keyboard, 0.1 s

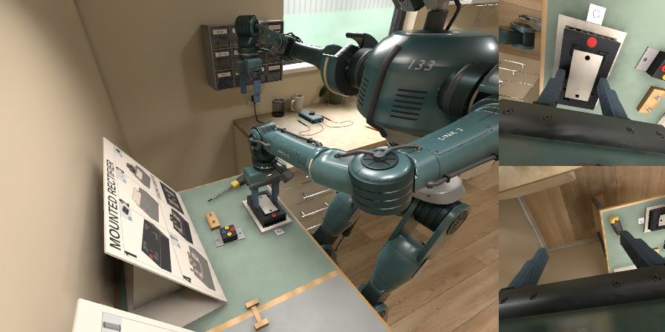R -10 249 866, 0 100 0, 39 0 -92, 110. L 25 476 556, 0 100 0, -92 0 -40, 50. Base. Camera 528, -3 54 84, 100 5 0

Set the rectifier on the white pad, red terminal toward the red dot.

L> a1 r5 s1 q1 z4
